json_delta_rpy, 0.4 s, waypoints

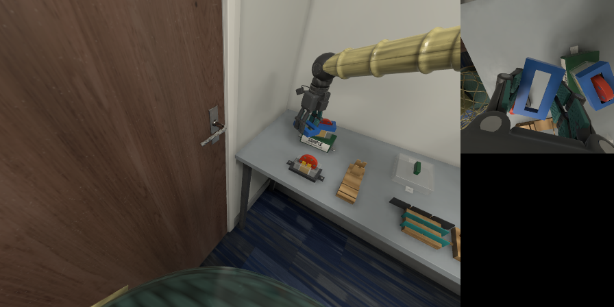R 836 3 153, 2 0 -100, 72 -70 1, 58. Camera 126 34 583, 67 30 -68, 41 -91 0

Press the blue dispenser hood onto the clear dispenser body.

{"arm": {"position": {"x": -92.1, "y": -40.1, "z": -22.9}, "rotation": {"roll": 0.1, "pitch": 0.7, "yaw": 24.7}, "grip": 0.43}}
